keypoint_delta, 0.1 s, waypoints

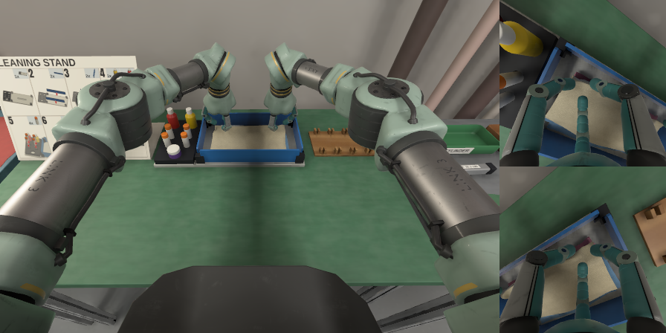R 96 474 624, 7 95 31, 50 23 -83, 27, tips 0 -22 147, 19 11 147, -19 11 147. L -96 473 622, -8 95 31, 49 -23 84, 27, tips 0 21 147, 19 -11 146, -19 -11 147. Base. Head 0 48. Camera 537, 0 75 66, 100 0 0

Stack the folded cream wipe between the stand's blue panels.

R500499503501501495497498503t500500500i500500500m500500500 L500500503501501495505499503t500500500i499500500m500500500 B500500500 E505500
